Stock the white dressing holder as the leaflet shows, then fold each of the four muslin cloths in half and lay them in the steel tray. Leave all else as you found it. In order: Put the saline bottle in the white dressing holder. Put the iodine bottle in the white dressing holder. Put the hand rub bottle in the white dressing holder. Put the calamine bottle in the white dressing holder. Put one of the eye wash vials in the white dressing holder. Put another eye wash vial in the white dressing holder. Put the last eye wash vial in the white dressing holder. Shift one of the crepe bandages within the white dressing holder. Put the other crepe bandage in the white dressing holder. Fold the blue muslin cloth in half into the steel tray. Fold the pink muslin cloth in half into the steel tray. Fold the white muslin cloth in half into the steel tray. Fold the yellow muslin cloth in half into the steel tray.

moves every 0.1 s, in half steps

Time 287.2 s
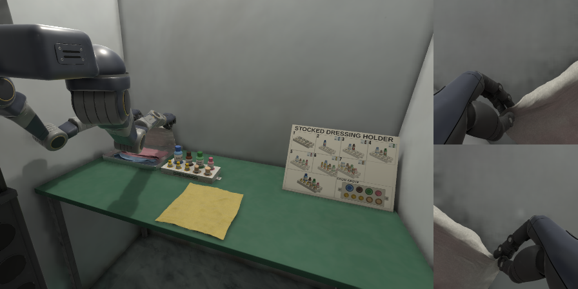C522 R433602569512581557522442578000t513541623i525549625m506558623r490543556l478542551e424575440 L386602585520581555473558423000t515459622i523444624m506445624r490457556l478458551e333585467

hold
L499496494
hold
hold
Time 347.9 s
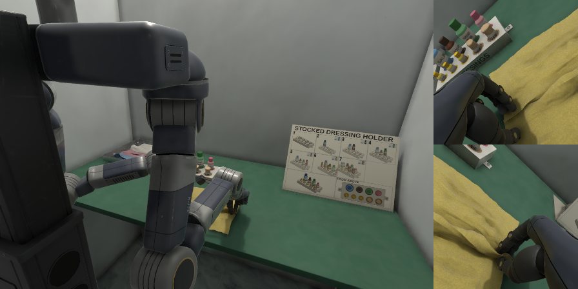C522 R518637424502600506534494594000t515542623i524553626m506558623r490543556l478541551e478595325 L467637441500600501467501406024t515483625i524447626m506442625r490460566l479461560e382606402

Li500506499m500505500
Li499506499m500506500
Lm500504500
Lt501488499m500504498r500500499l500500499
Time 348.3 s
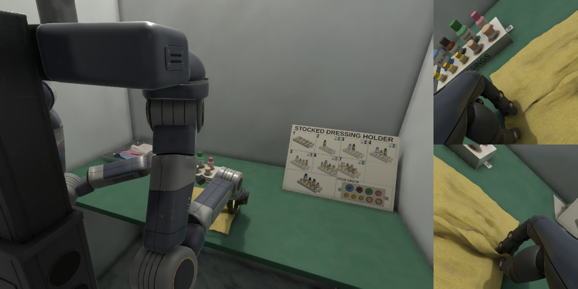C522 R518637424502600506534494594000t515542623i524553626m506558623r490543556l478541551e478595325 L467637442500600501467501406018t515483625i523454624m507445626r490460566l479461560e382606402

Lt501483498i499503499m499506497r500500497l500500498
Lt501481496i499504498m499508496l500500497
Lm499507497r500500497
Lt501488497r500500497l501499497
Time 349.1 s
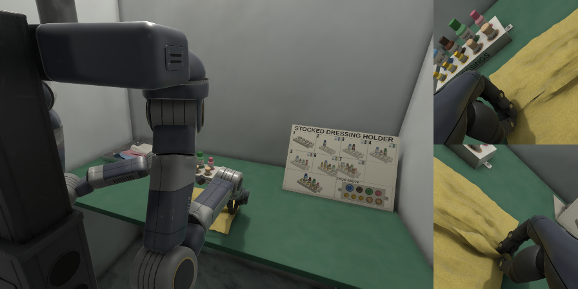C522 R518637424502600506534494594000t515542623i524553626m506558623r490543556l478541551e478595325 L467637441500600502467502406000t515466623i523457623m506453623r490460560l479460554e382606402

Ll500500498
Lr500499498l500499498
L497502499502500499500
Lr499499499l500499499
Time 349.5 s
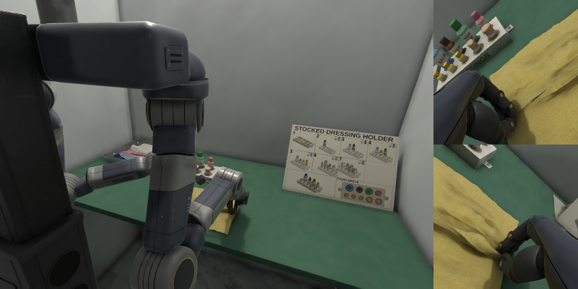C522 R518637424502600506534494594000t515542623i524553626m506558623r490543556l478541551e478595325 L467637442501600502467502406000t516466623i523457623m506453623r490459557l478459552e382606402

L497502499502500499500
L497502499502500499500r500499499
L499502498502500499500r500499499
L499502498502500499500
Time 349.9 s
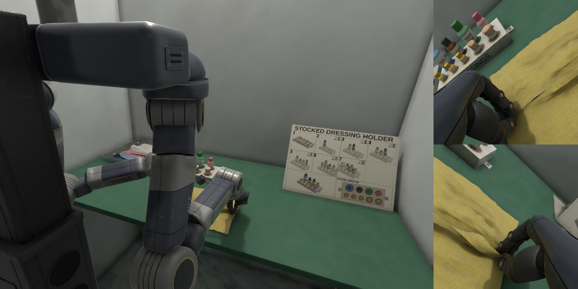C522 R517637424502600506534494594000t515542623i524553626m506558623r490543556l478541551e478595325 L467637441501600503467504406000t515466623i523457623m506453623r490458556l478458551e381606401

L497502499502500499500
L497504499504500498500
hold
hold
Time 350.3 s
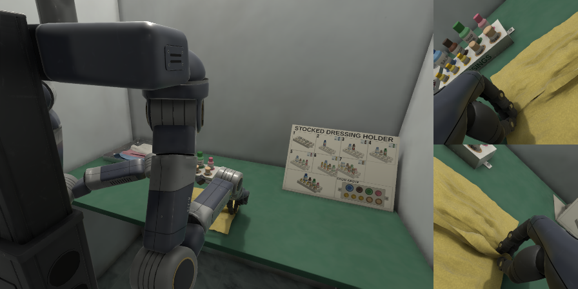C522 R517637424502600506534494594000t515542623i524553626m506558623r490543556l478541551e478595325 L467637441502600505467506406000t515466623i523457623m506453623r490457556l478458551e380606401

hold
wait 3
L498496501t500495499i500499501m500499500r500500501
L497490499498500501500t500507501i503485504m501484503r500501502l500500502
L499486498t500521502i503468504m500469503r500502507l501503505
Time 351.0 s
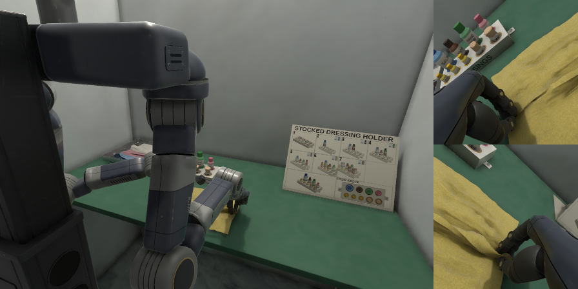C522 R518637424502600506534494594000t515542623i524553626m506558623r490543556l478541551e478595325 L466636441502600504467505406007t515468623i525448626m507444625r490458558l478459552e381606401

L500486500496500502500t500526502i501464502m500468502r500502508l501502504
L499488498i499478499m499477499l500501503
L497490499496500502500i498487498r500500504l500500502
L499494498496500502500
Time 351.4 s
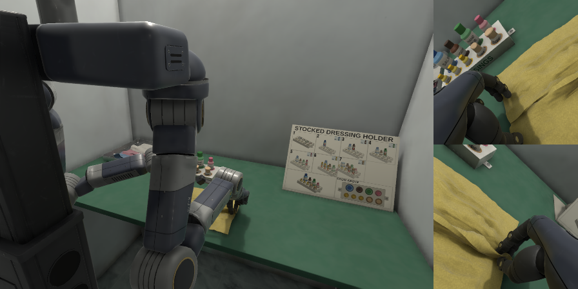C522 R518637424502600506534494594000t515542623i524553626m506558623r490543556l478541551e478595325 L466634441500600502466502406060t515491625i524417626m506415625r490460565l478461557e382606402

Lm500499500l500500502
L499500498497500499500
L497502499l500500502
L497502499500500500500l501500501
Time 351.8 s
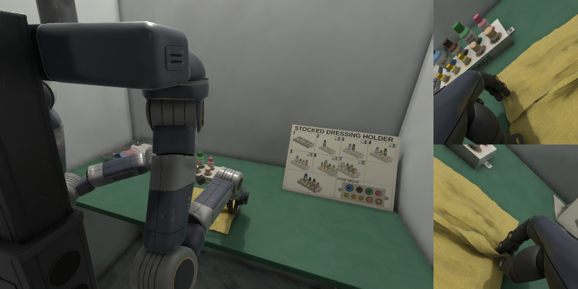C522 R518637424502600506534494594000t515542623i524553626m506558623r490543556l478541551e478595325 L466634441500600500466500406062t515492625i524415626m506414625r490460566l478461559e383606402

hold
L499502498
hold
L497502499
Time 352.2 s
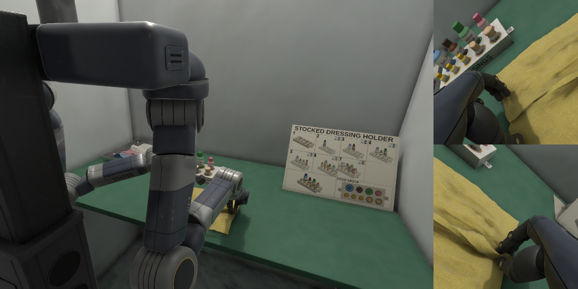C522 R518637424502600506534494594000t515542623i524553626m506558623r490543556l478541551e478595325 L466634441500600500466501406062t515492625i524415626m506414625r490460566l479461559e383606402

hold
hold
L500500500
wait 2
L499506498
L501512497
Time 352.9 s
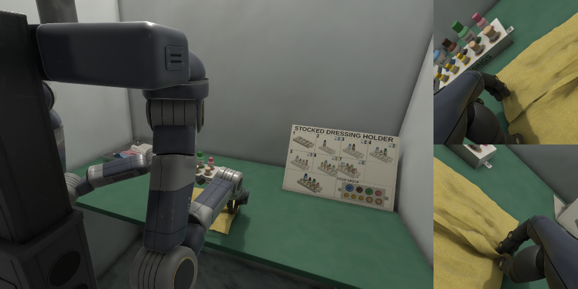C522 R518637424502600506534494594000t515542623i524553626m506558623r490543556l478541551e478595325 L467635441500600500467501406062t515492625i524415626m506414625r490460566l479461559e383606402

L501514497
L499510498
hold
L497504499
hold
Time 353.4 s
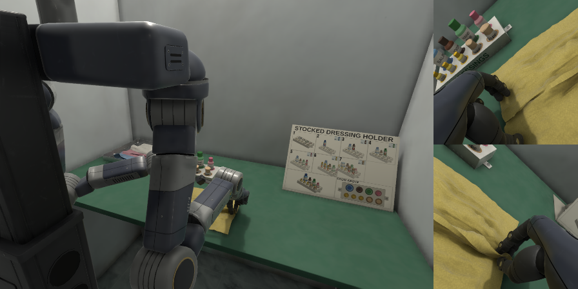C522 R518637424502600506534494594000t515542623i524553626m506558623r490543556l478541551e478595325 L467637441500600501466501406062t515492625i524415626m506415625r490460566l479461559e382606402

hold
Lt500510500i500491500m501490500
Lt500516499i500487500m501484500
L497506499t500518499m501482500
Lt500515498m500486500
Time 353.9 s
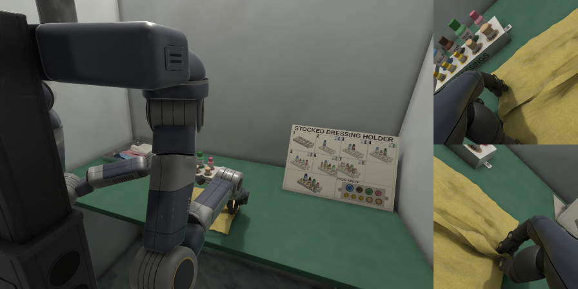C522 R517637424502600506534494594000t515542623i524553626m506558623r490543556l478541551e478595325 L467637441501600501466501406089t515508624i524402626m507404625r490460566l479461559e382606402

Lm500488499
Lt500503499
Lt500495501i500501500m499501500
Lt500487503i499504501m499509501r500500497l500500498
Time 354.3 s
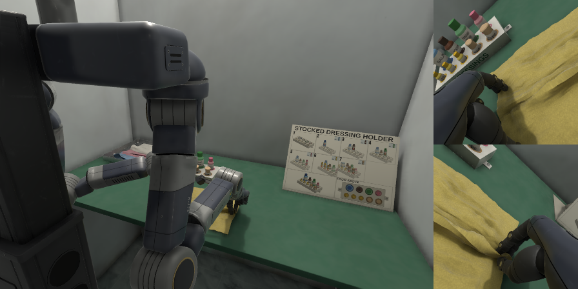C522 R517637424502600506534494594000t515542623i524553626m506558623r490543556l478541551e478595325 L467637441501600501466501406096t515511623i524402626m507397625r490460566l479461559e382606402

Lt500482504i499506501m499513501
Lt500484503r500500497l501500497
Li500504500m500508500r500500497
Lr500500497l501499498
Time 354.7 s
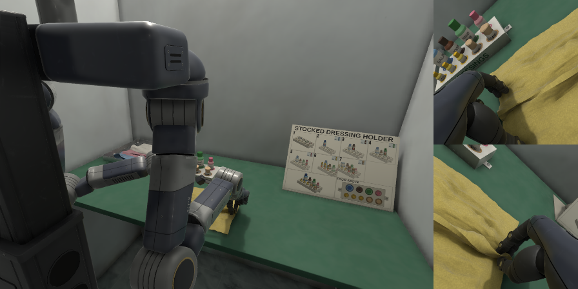C522 R517637424502600506534494594000t515542623i524553626m506558623r490543556l478541551e478595325 L467637441501600501466501406079t515501626i523408626m506407625r490460562l479461556e382606402

Lt501494501i500501500m500503500r500500497l500500498
Lt501497500m500501500r500500497l500500498
Lt500498500i500499500l500499498
Lt500499500i500498500m500500501r500499499l500499499
Lt500499500r500499501l500500501
Lt501495500i500500499m500502500
Lt501490501i500504500m500504500r500499500
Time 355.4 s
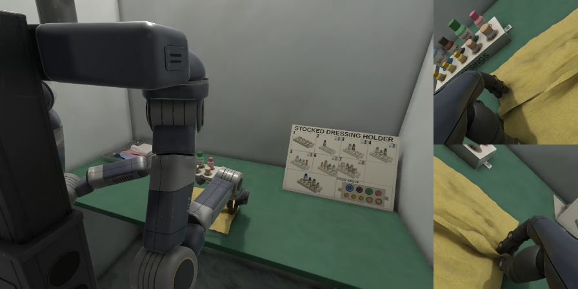C522 R517637424502600506534494594000t515542623i524553626m506558623r490543556l478541551e478595325 L467637441501600501466501406079t515502625i523407626m506407625r490459560l479460554e382606402

Lt501488501i500505500m500505500r499499498l500499499
Lt501487501i500505500m500506500l500499498
Lm500506500r500499497
Lt501488500i500503500m500506500l500499498
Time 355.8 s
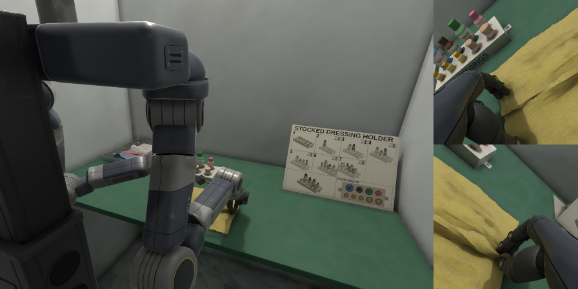C522 R517637424502600506534494594000t515542623i524553626m506558623r490543556l478541551e478595325 L467637441500600500466500406071t515498625i523413626m506411625r490458557l478459552e382606402

Lt501488500i500503500m500506500r500499498
Li500503500
L498506501t501489500i500504500m500506500
Lt501489500i500504500m500506500
L499506503502500499500t501488499i500504499m500506499
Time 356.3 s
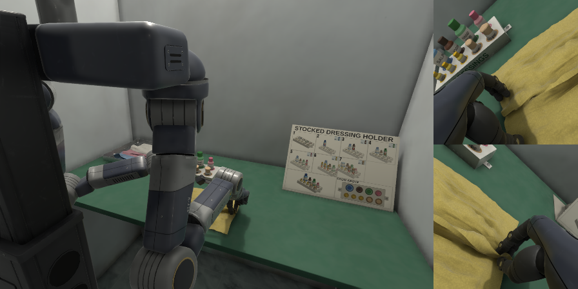C522 R517637424502600506534494594000t515542623i524553626m506558623r490543556l478541551e478595325 L467637441500600500466500406062t515493625i523417626m506415625r490457556l478458551e382606402

Lt501488499i500504499m500506499
Lt501487499i500504500m500506499
Lt501486499i500505500m500506500
Lt501485499i500505500m500505500
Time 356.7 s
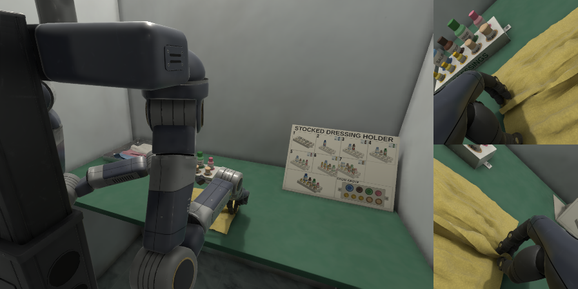C522 R517637424502600506534494594000t515542623i524553626m506558623r490543556l478541551e478595325 L467637441501600500466500406052t514489624i523421625m506423624r490457556l478458551e382606402

Lt501485499i500506500m500505500
Lt501485498i500506499m500505499
Lt501486498i500506499m500505499
Lt501487498i500506499m500505499
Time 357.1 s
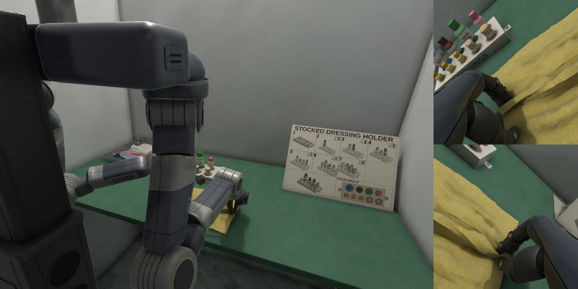C522 R517637424502600506534494594000t515542623i524553626m506558623r490543556l478541551e478595325 L467637441501600500466501406036t515480624i523428625m506429624r490457556l478458551e382606402

Li500505500m500504500
L497504504t501490499i500504500m500504500
Lt501491499i500504500m500504500
L498504501503500501500t501493499i500505499m500504500
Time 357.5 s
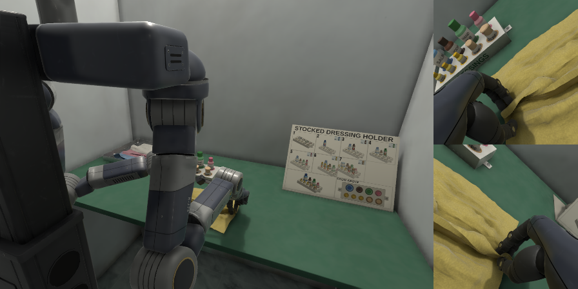C522 R517637424502600506534494594000t515542623i524553626m506558623r490543556l478541551e478595325 L467637441501600501466501406021t515470623i524433625m506435623r490457556l478458551e382606402

Lt500495499i499505499m500504500
Lt500495499i499506499m500504500
L497504499502498499500t500495499
Lt500495499i500503500m500503500
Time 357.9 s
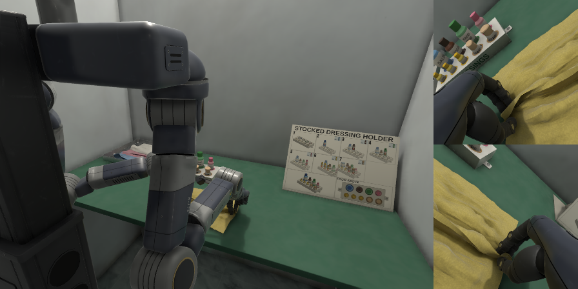C522 R517637424502600506534494594000t515542623i524553626m506558623r490543556l478541551e478595325 L467637441501600502467503406013t515467622i523438624m506439623r490457556l478458551e382606402

Lt501494499i500503500
L497504504502500499500t501494499i500503500m500503500
Lt501493499i500504500
Li500504499m500503499
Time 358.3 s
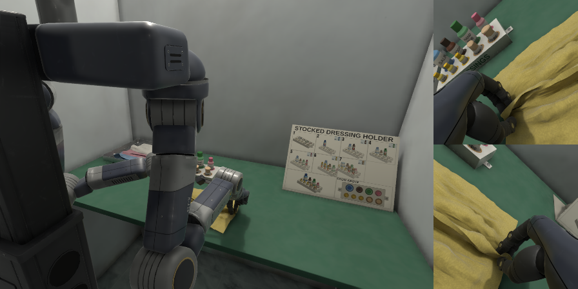C522 R517637424502600506534494594000t515542623i524553626m506558623r490543556l478541551e478595325 L467637441502600503467504406011t515467623i523440624m506442624r490457556l478458551e382606402

L499504503503500501500t501492498i500504499m500503499
Lt501491498m500503499
L499506503502500499500
Li499502500m500502500
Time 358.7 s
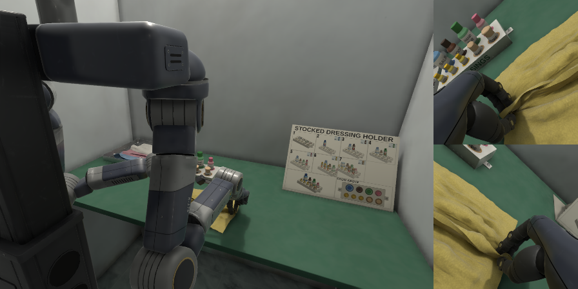C522 R517637424502600506534494594000t515542623i524553626m506558623r490543556l478541551e478595325 L468637441502600504466505406003t517462622i523443624m506444623r490457556l478458551e382606402

Lt499495499i499502500
Li500503500m500502500
L496504500t500494498m500503499
Li500503499
Lt500493498i499504499m500503499
hold
Rt501508497m500497499 L496504500
R496502500 L496502500m500503499
R496500500
R497498499 L497498499
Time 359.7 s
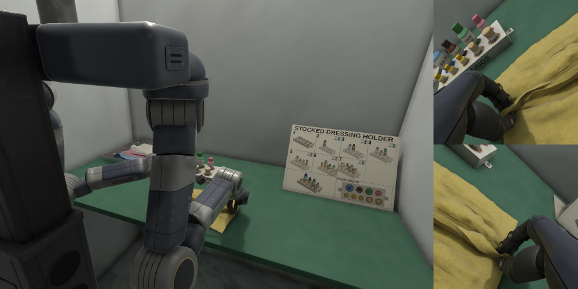C522 R517637424502600505534494594000t515542623i524553626m506558623r490543556l478541551e478595325 L468637442502600505466505406001t517461623i523444625m507445624r490457556l478458551e381606401

R497494499 L497496499m499504499
R497492499502500499500 L497494499502500499500
R497490499 L497492499
R497488499502500499500 L497490499502500499500t500493498i500505499
